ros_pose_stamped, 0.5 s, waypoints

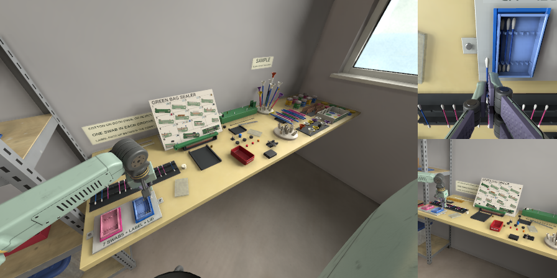R 648 -3 56, 25 0 -97, 0 100 0, 1. Base. Camera 231 -44 557, 69 -41 -59, -51 -86 0
pose: {position: {x: 0.6482, y: -0.0035, z: 0.0556}, orientation: {x: 0.002, y: 0.992, z: -0.002, w: 0.125}}
gripper: {position: 0.0010}
base: {forward: 0.0000, left: 0.0000, turn_left: 0.000}

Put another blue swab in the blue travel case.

pose: {position: {x: 0.6086, y: 0.0366, z: 0.0473}, orientation: {x: 0.002, y: 0.993, z: -0.001, w: 0.122}}
gripper: {position: 0.0000}
base: {forward: 0.0000, left: -0.0001, turn_left: 0.000}
